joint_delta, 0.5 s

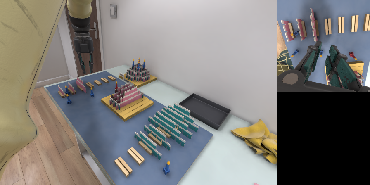R joints 133 -6 33 78 -23 -61 4, 809 115 949, -1 0 -100, 58 -81 0, 22. Torso joints 506. Camera 232 -288 1229, 83 18 -53, 25 -97 6

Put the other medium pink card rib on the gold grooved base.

R456475544451459485356500
